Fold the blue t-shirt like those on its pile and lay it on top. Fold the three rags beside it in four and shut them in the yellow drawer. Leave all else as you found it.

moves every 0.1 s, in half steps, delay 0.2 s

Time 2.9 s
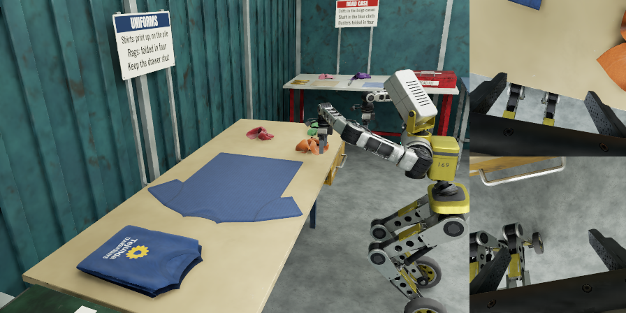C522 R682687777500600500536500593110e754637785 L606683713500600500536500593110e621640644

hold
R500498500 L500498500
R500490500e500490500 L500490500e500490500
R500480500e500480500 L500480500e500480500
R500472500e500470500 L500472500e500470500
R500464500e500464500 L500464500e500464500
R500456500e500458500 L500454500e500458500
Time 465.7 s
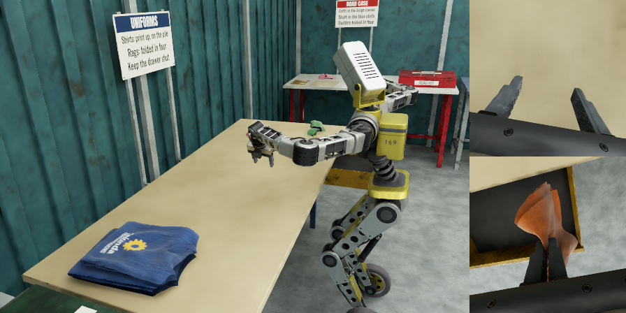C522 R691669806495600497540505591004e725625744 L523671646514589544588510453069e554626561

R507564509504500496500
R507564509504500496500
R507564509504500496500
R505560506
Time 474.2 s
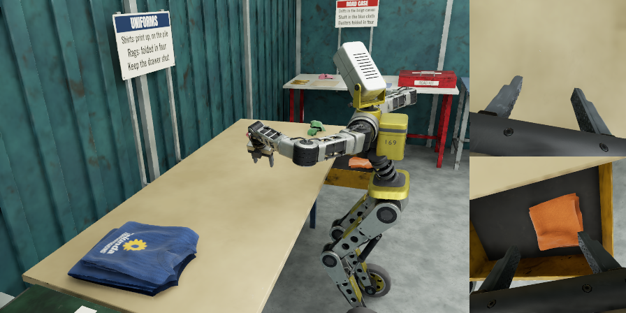C522 R679687801484598485538520590082e723626747 L523671646514589544588510453069e554627561

R429480535502500502503
R431480535
R431480535502500502500
R431480535500500502500
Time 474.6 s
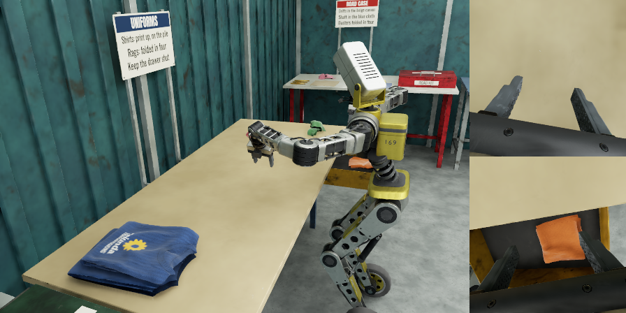C522 R664682809483597485538521590085e714628757 L523671646514589544588510453069e554627561

R431480535500500502504
R431480533502500504500
R431480533
R431480535
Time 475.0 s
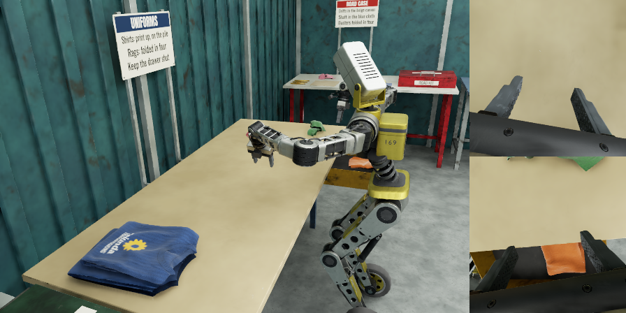C522 R649678816481597485537521590089e703628767 L523671646514589544588510453069e554627561

R435482533500500502500
R460488520
hold
hold
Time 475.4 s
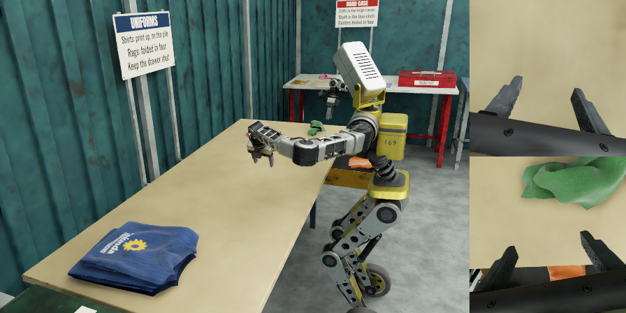C522 R636674822480597486537521591089e691630773 L523671646514589544588509453069e554627561

hold
R496502498500516498500
R492504497500530496496
R490506497498534496500
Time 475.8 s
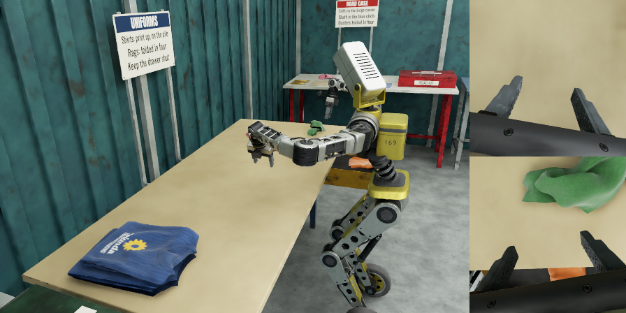C522 R636674822480597487541521589089e691630773 L523671646514589544588510453069e554627561

R490506497498534496494
R489504495498534496500
R489504495498536496497
R490504497498536496500
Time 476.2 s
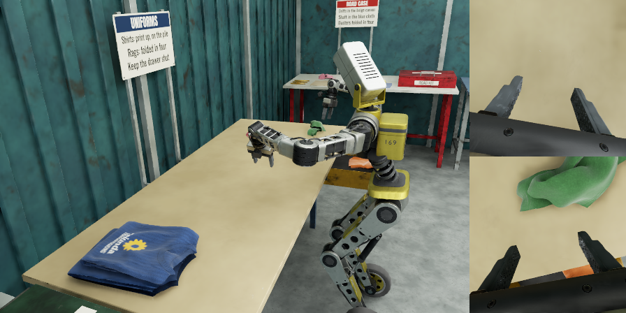C522 R634675822480597491563520575083e692629773 L523671646514589544588510453069e554627561

R490506497498534496500
R489506495498534496500
R491504495497534494495
R492504497497534494500
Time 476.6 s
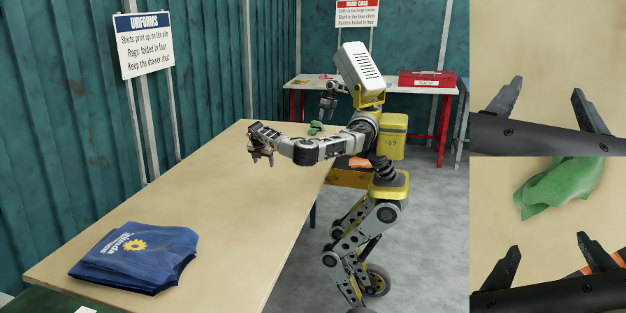C522 R632677821481598494581519555080e693629773 L523671646514589544588510453069e554627561

R489504495498534496500
R490504497498536496500
R490504497500536496495
R489506495498534496500
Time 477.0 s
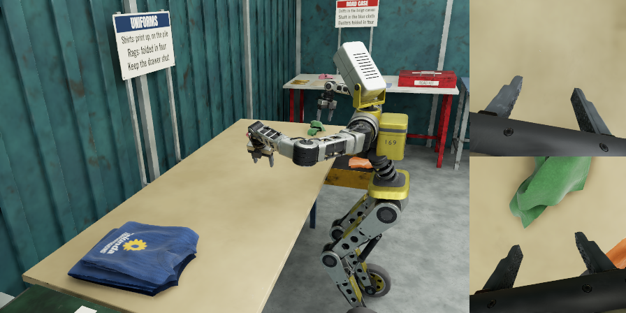C522 R630677820483599497593517532075e692629773 L523671646514589544588510453069e554627561

R491506495498534496500
R491504495498534496500
R489504495498534496495
R489504495497534494500
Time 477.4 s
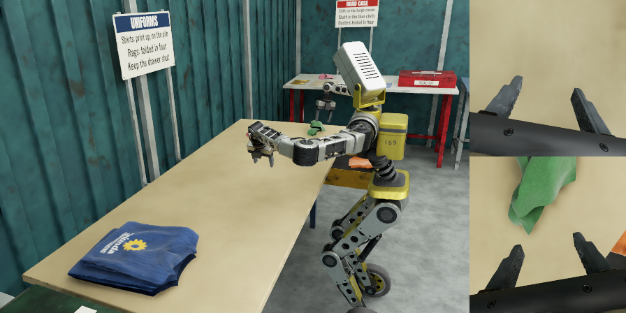C522 R628679819486599500599514507070e691629773 L523671646514589544588510453069e554627561

R490506497497534494500
R491506495498536496500
R491504495498536496495
R491504495498534496500
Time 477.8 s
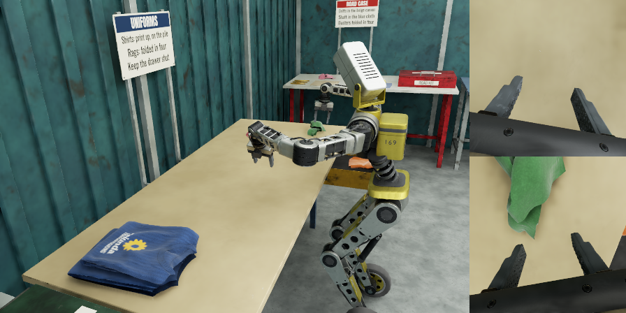C522 R625680818490599501597510480065e689630774 L523671646514589544588510453069e554627561

R489506495498534496500
R491506495498534496500
R491504495497534494495
R489504495499534494500
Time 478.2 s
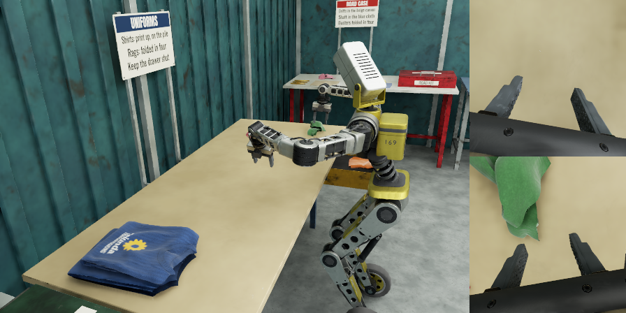C522 R623681817493600502589507456060e687630775 L523671646514589544588510453069e554627561

R489504495500534496500
R491504495498534496500
R491504495498536496495
R491506495498536496500
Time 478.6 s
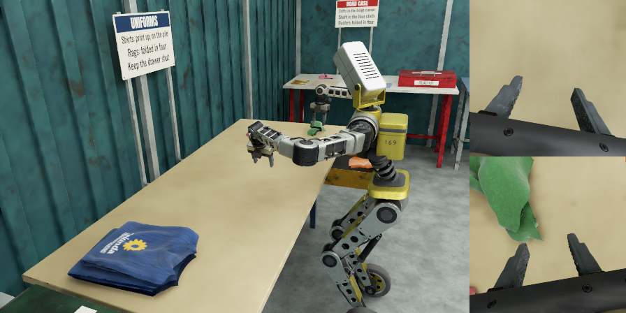C522 R621682816497600502575503434055e684631776 L523671646514589544588510453069e554627561

R491504495498532496500
R494502497498520498500
hold
R500500500500500500500
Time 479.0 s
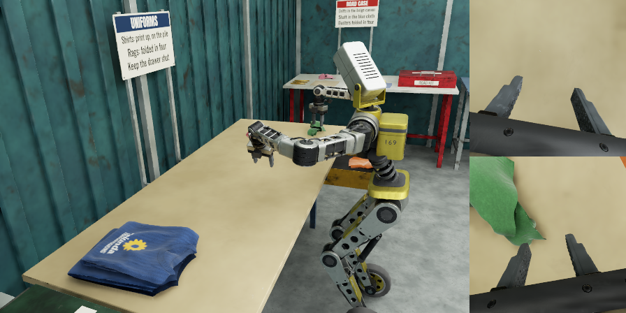C522 R620682815500600500559500419050e681632777 L523671646514589544588510453069e554627561

hold
R500502500500502500497
R496508500502512500497
R490514501504524500500
R488518501504530502500
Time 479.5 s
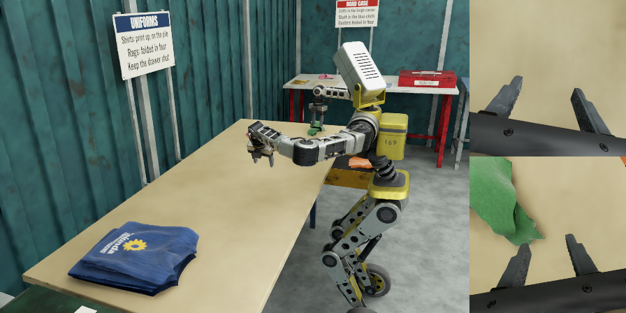C522 R619683815500600500557501418047e681632777 L523671646514589544588510453069e554627561

R488518501502530502497
R488516499502530502500
R486516499504530502500
R488516501504530502500
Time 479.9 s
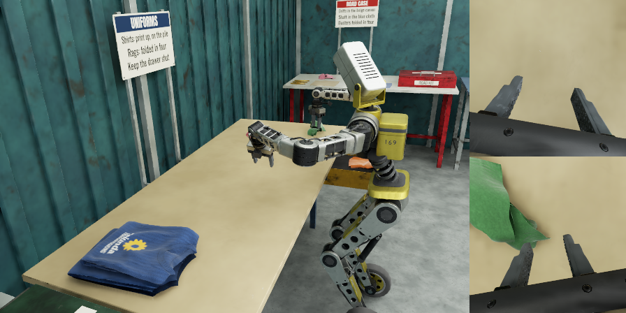C522 R617686815499600503538503408044e680633777 L523671646514589544588510453069e554627561

R490516501504530502495
R488516501504530500500
R488520499502528500500
R492534501502518502500
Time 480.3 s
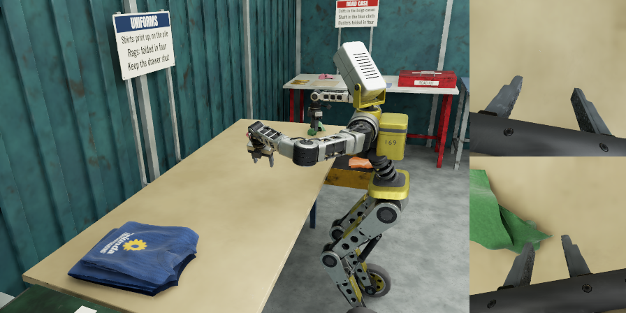C522 R615690815500600506516506402039e678634778 L523671646514589544588510453069e554627561

R500544502
R502530500500500500500
R500510500
hold
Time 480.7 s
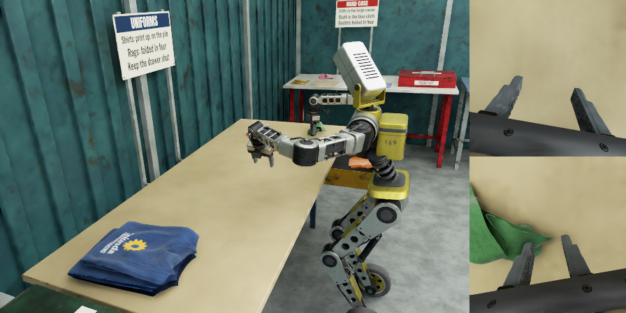C522 R613697815500600507505507400039e677635778 L523671646514589544588510453069e554627561

hold
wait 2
R500504500
R500508500
R500510500
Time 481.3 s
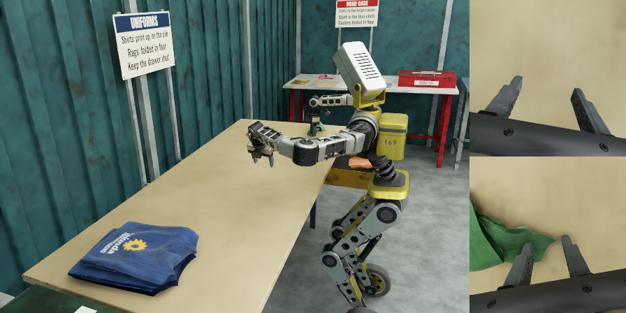C522 R613698815500600507506507400039e677635778 L523671646514589544588510453069e554627561

R500508500
R500508500
R500508502
R500510502
